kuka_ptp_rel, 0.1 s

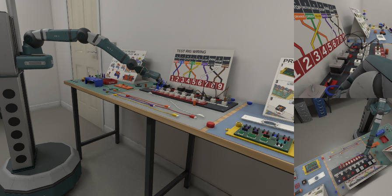R joints 29 79 47 -5 57, 818 -384 59, 70 18 -69, 32 -94 8, 0, tips 16 42 126, 16 53 126, 6 45 63. Torso joints 641. Base. Camera 174 -1449 297, 43 86 -27, 90 -44 3

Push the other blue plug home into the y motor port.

PTP_REL {A1 -0.02, A2 -0.34, A3 0.42, A4 -0.11, A5 0.00}
SET_thumb({thumb_x 0.0, thumb_y -10.2, thumb_z 1.1})
SET_index({index_x -2.0, index_y 9.8, index_z 1.9})
SET_middle({middle_x 0.0, middle_y 0.0, middle_z 4.1})
